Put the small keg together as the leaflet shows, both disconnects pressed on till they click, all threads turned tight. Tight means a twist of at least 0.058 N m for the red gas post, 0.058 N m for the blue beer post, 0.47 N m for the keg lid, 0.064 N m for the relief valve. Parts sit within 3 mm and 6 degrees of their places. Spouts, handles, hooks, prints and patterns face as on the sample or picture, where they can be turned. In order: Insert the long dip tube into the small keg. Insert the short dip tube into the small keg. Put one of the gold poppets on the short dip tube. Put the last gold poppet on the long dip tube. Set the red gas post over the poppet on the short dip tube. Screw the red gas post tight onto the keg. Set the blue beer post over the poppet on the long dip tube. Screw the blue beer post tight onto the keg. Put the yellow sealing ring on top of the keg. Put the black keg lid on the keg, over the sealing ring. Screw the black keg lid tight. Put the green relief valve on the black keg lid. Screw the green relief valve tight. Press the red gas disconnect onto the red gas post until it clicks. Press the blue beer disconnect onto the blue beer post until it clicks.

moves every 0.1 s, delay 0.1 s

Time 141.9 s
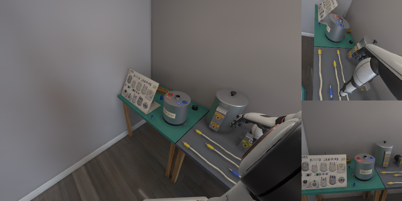C538 R617636345500600501497499600137t521485675i530648677m506649678r482650673l460647646e539538263

hold
Ri499500500m500498500
Ri497500500m500473498r500485502l500497502
Ri494500500m501437479r501441491l502469509
Ri493500499m502423446r502416458l509424494
Rm503445439r503430424l510414454
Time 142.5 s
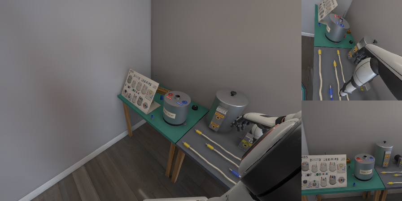C538 R617636345500600500497500600110t521484675i524647677m507584654r483588661l464609655e539538263

Rm502477457r502469435l506446436
Rm501495484r501494470l501486452
Rm500499491r501500497l500501478
Ri500501500m500500493r501500496l501501491
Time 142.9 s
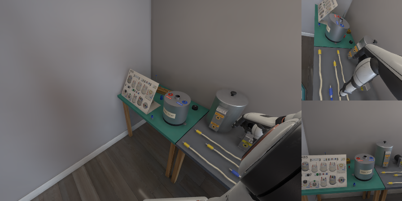C538 R617636345500600501497499600097t521484675i522643678m509562611r485556599l469555590e539538263

R500494500t500506501i500496500m500500495
R499486500t500511501i500490500
R499482500t500513501i500488500
R499483500t500513500i500489499
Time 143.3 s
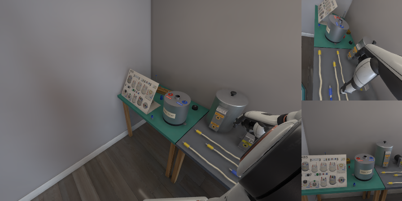C538 R617631345500600501497499600081t522495677i522633678m509562606r486557594l470555585e538538262

R500489499t499512500i499488500
Rt499512500i499488500
R500499500t500513500i500487500
Rt500512500i500488500
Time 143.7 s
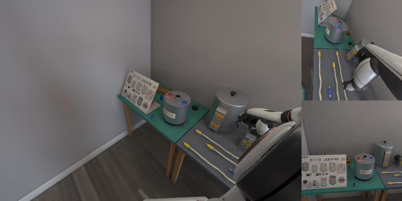C538 R617628345500600501497499600058t521511677i521618678m509562606r486557594l470555585e537538261

Rt500511500i500488500
Rt500510500i500488500
Rt500510500i500488500
Rt500510500i500488500 B502502499
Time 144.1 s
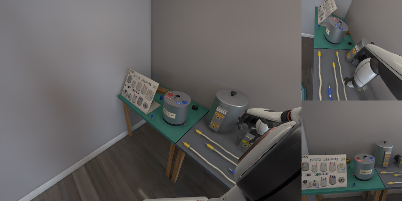C538 R617628345500600501497499600037t521524677i522603678m509562605r486557594l470555585e537538261

Rt500510500i500488500 B506506496
Rt500510500i500488500 B512513493
Rt501511500i500495500 B519519490
Rt500511500i500494500 B525525486
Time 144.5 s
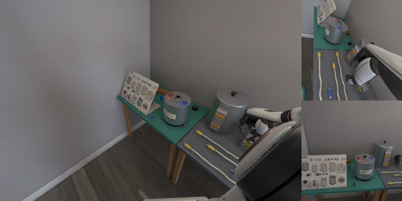C538 R617628345500600501497499600018t521536677i522589678m509562605r486557594l470555585e537538262

Rt500507500i500499500 B530530483
Rt501507498i502487497m500500498r500500498l500501499 B534535480
Rt500501500i500499500m500501500r499500500l500501500 B539539478
Rt500502499i500498499 B542542476
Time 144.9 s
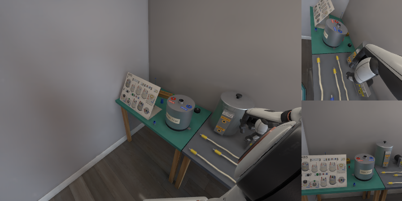C538 R617628345500600501497499600006t522545676i523582677m509562604r486557593l470556584e539538260

Rt501513497i501490497m500500498r500501497l501500498 B546545474
Rt500501501i499502501m500499500r500501500l501499500 B548547473
Rt500501500i500499500 B549548472
Rt499494502i499509502m500500502r500500502 B549549472
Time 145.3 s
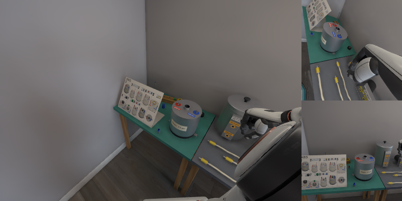C538 R617628345500600501497499600000t522550675i523580677m509562604r486557593l470555584e540538259

Ri499505501l500500501 B550549472
B548547473
B546545474
B543543475
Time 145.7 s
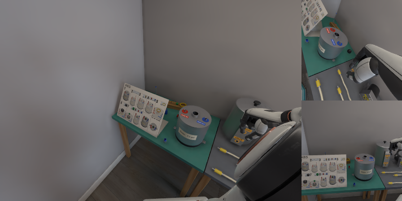C538 R617628345500600501497499600006t521547677i522585678m509562606r486557594l470555585e540538259

B540540477
B535535480
B530530483
B525526485
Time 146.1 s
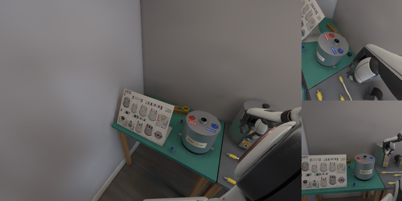C538 R617628345500600500497500600006t521546677i522586678m509562606r486557594l470555585e538538261

B520520488
B514514492
B507507496
hold
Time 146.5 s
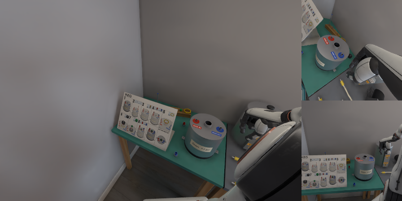C538 R617628345500600500497500600006t521546677i522586678m509562606r486557594l470555585e538538261

hold
hold
hold
R490500511
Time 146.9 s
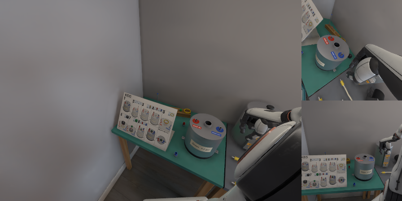C538 R617628345500600501497499600006t521546677i522586678m509562606r486557594l470555585e537538262

R480501522500499499500
R472501531500498498500
R468501536500498498500
R464502539501498498500
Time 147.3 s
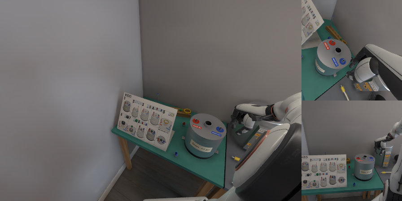C538 R606629357502600500495501600006t521546677i522586678m509562606r486557594l470555585e536538261

R464502540501499498500
R465501540502499498500
R464501540502498498500
R464502540502498498500
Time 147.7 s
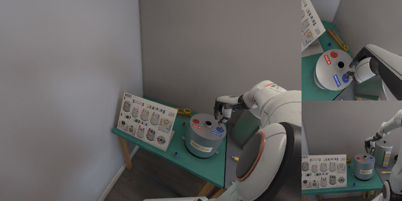C538 R593630373505600500493501600006t521546677i522586678m509562606r486557594l470555585e537538261

R465501540502498498500
R465502539
R465501539502498499500
R464502539502498498500
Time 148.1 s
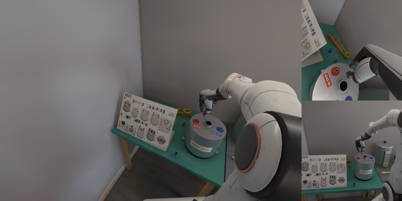C538 R576631392508600500490501599006t521546677i522586678m509562606r486557594l470555585e540539269

R465502539502498498500
R464502540
R465501540502498499500
R465501540502498498500
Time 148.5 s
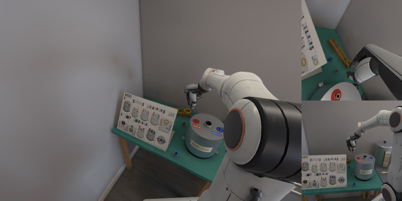C538 R561632409511599501487500599006t521546677i522586678m509562606r486557594l470555585e541540280

R465502540502498498500
R465502539
R464501539502498499500
R465501539502498498500
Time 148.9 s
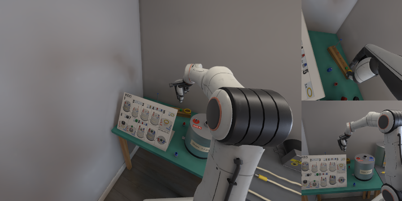C538 R548633425513599502485500599006t521546677i522586678m509562606r486557594l470555585e540543290

R465502539502498498500
R466502539
R465501539502498499500
R465502539502498498500
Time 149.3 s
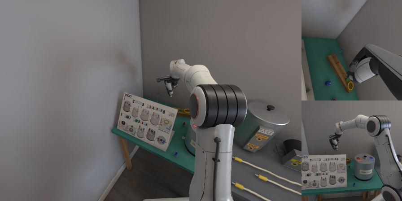C538 R531634444516599503482500598006t521546677i522586678m509562606r486557594l470555585e535553309

R466502538502498498500
R469503536
R473505531502499499500
R483511520
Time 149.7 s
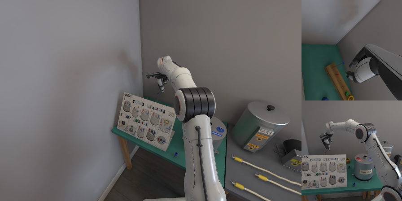C538 R517635460519598503480500598006t521546677i522586678m509562606r486557594l470555585e529565324

R493515509
R499511502
hold
hold
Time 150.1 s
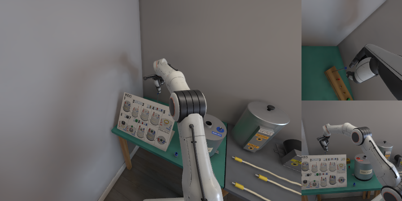C538 R515640462519598505480499598006t521546677i522586678m509562606r486557594l470555585e528568326

hold
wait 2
R502498499
hold
R502498498
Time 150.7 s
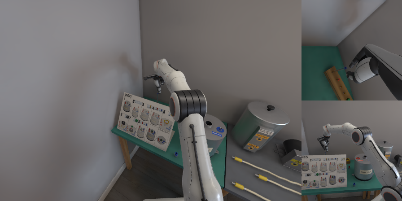C538 R515640462519598505480499598006t521546677i522586678m509562606r486557594l470555585e529567326

hold
hold
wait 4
R497506504500499500500
R495514508
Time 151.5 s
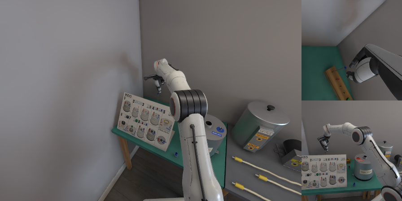C538 R515640462519598505479499598006t521546677i522586678m509562606r486557594l470555585e529568326

R495520507
R497520504
R499517502
R500513500
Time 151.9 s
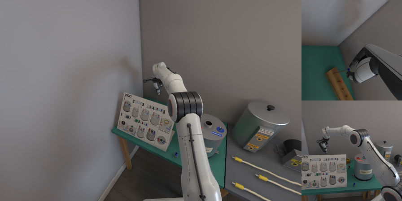C538 R513649465519598505479500598006t521546677i522586678m509562606r486557594l470555585e528572330

R501507499
hold
hold
hold
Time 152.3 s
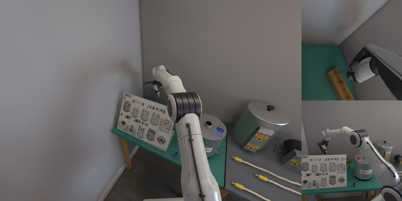C538 R513651466519598505479499598006t521546677i522586678m509562606r486557594l470555585e528573330

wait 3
Rt500506500i501495500
hold
Ri501494500
Rt500505500i500495500
Ri500495500
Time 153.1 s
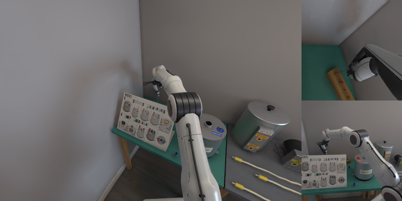C538 R513651466519598505479499598000t521552677i523580679m509562606r486557594l470555585e528573330

Rt500501499i500498499
Rt501504498i501494498m500500498r500500498l500501498
Rt501507497i501493497m500499495r500500496l501500496
Rr500500496l501501496
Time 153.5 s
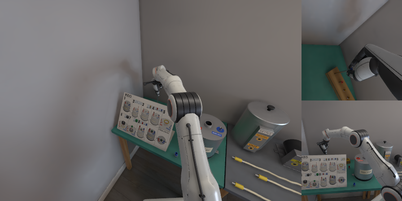C538 R513651466519598505479499598000t522553676i523578678m509562605r486557593l470556584e528573330

Rm500500495r500500496l501501496
Rm500500495r500500496l501501496
Rr500500496
Rm500500496r500501496l500501497
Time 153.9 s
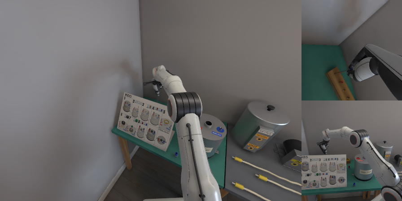C538 R513651466519598505479499598000t522553676i523578678m509562598r486557587l470557578e528572330

R500496499500500499500m500500496r500501496l500501497
R500493499
R501485499m500501496r499501497l500501497
R502476498
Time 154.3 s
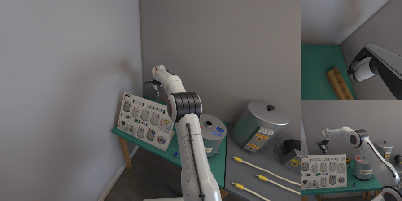C538 R513650466520598505479499598000t522553676i523578678m509562594r486558583l470558575e527572329

R503465498
R505457496m500501498r500502498
R511456492
R519460487
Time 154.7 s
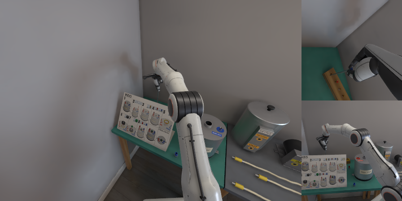C538 R515634465520598506479499598000t522553676i523578678m509564591r486560581l469559573e529569327

R528465481500499501500
R535472476
R541477472500500500500
R544480470500500500500
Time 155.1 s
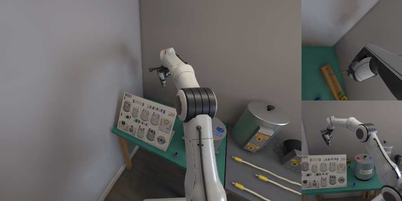C538 R527620456519598506478498597000t522553676i523578678m509564590r486560580l469559573e535558316

R545482469500500500500
R543483469500500500500
R542482467
R542481466
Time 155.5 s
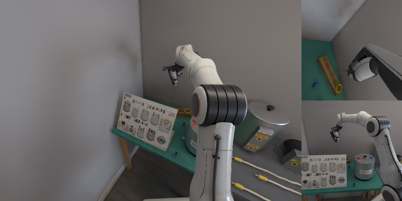C538 R546613443519598508478496597000t522553676i523578678m509564590r486560580l469559573e540549302

R541482465500499500500
R540482463
R538481461
R535481460
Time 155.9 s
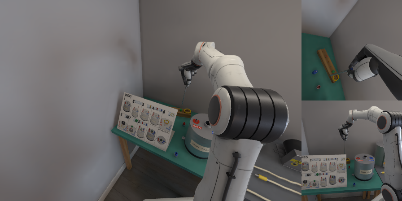C538 R564605428519598510477495597000t522553676i523578678m509564590r486560580l469559573e543543288

R534482458499500500500
R532482456
R530482455500500500500
R528481453
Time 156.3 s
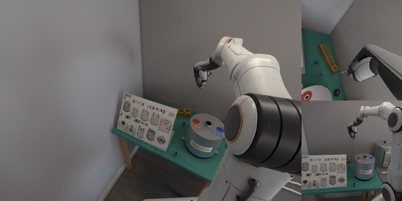C538 R578597410519598510476494597000t522553676i523578678m509564590r486560580l469559573e542539274

R526482453
R526482453
R526482452499499500500
R524482452
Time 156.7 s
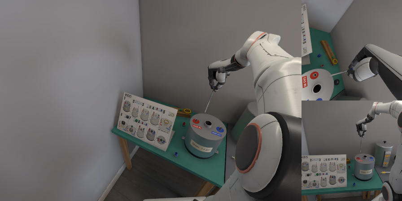C538 R590590390519597512476493597000t522553676i523578678m509564590r486560580l469559573e537538262

R522486456
R520490462
R516496469
R511502478499500500500
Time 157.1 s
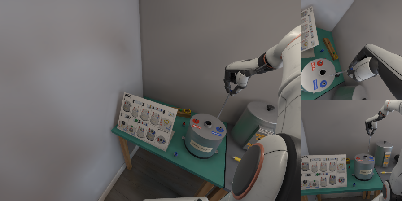C538 R599584372519597513475492597000t522553676i523578678m509564590r486560580l469559573e532538256

R507506487
R503506494
R501504497
hold
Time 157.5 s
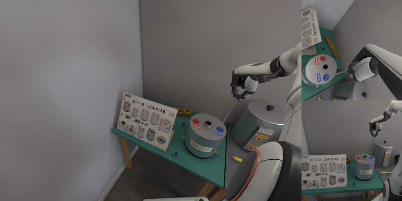C538 R601586367519597513475492597000t522553676i523578678m509564590r486560580l469559573e531539255

R500500500499500500500
hold
hold
hold
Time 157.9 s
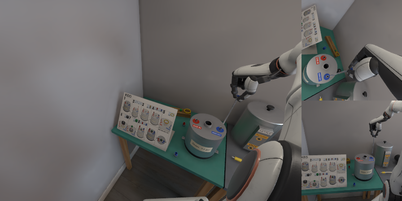C538 R601587367519598511475494597000t522553676i523578678m509564590r486560580l469559573e531539256

hold
R499500500
hold
Rt499506499i501494498
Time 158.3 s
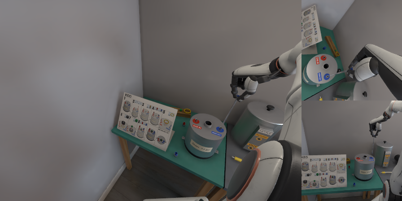C538 R601587367519598511475494597000t522553676i523578678m509564590r486560580l469559573e531539256

hold
hold
hold
hold
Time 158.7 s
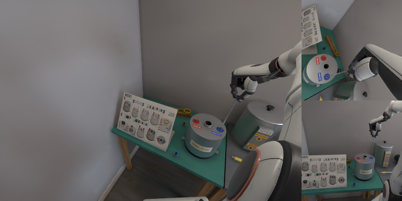C538 R601587367519598511475494597000t520553676i523578678m509564590r486560580l469559573e531539256

Rt502506498
hold
hold
R499501499
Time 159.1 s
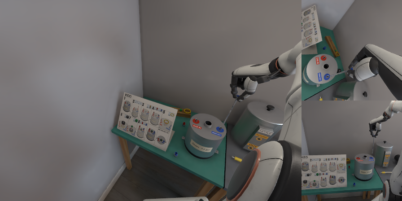C538 R601587367519598511475493597000t521553676i523578678m509564590r486560580l469559573e531539256

R498504498
R497509498
R496512498
R497514497499500500500
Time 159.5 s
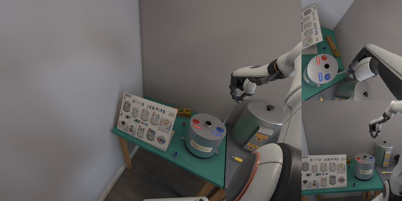C538 R600590366519598511475493597000t521553676i523578678m509564590r486560580l469559573e530539254

R498512497
R498508499
R499504500
hold
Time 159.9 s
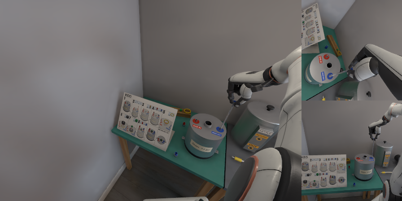C538 R599594366519598511475494597000t521553676i523578678m509564590r486560580l469559573e530539254

R500501499
hold
hold
hold
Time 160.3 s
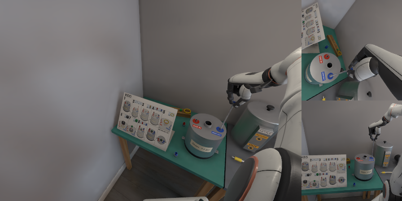C538 R599595365519598511475494597000t521553676i523578678m509564590r486560580l469559573e530539254

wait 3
R500501500
R500503500
R500505500
R500505500
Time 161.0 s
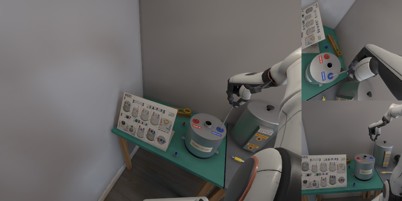C538 R599596365519598511475494597000t521553676i523578678m509564590r486560580l469559573e530539254

R500505500
R500505499
R500506499t503506498
R500505500
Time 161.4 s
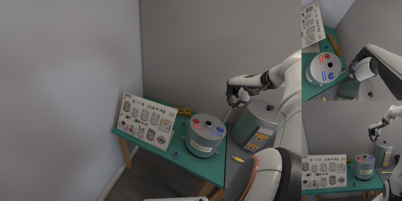C538 R599599365519598510475494597000t521553676i523578678m509564590r486560580l469559573e530539254

R500505500
R500505500
R500505499
R499504499
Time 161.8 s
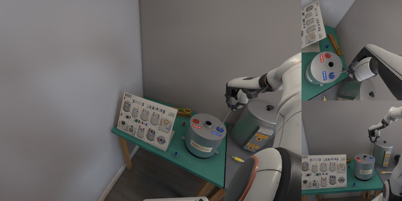C538 R599601366519598511475494597000t522553676i523578678m509564590r486560580l469559573e530539254

R500499500t500506499
R500498500
hold
hold
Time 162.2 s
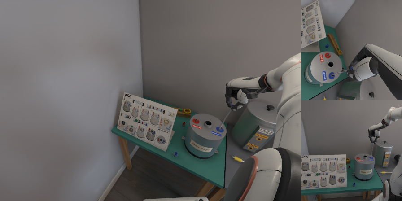C538 R599601366519598511475494597000t522553676i523578678m509564590r486560580l469559573e530539254

hold
hold
R500498499
R500495499
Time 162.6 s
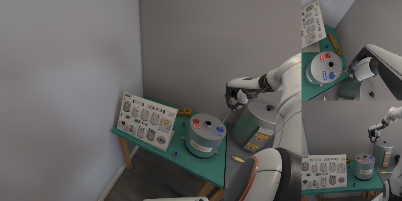C538 R599601366519598511475494597000t522553677i523578678m509564590r486560580l469559573e530539254

R500491500
R500488500
R500486500
R501485501
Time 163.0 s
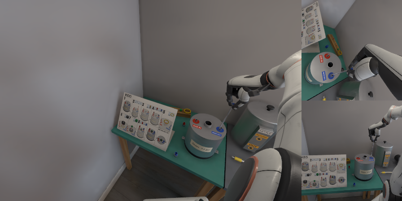C538 R599597365519598511475494597000t522553677i523578678m509564590r486560580l469559573e530539254

R502484502
R502484503
R502486503
R502489503
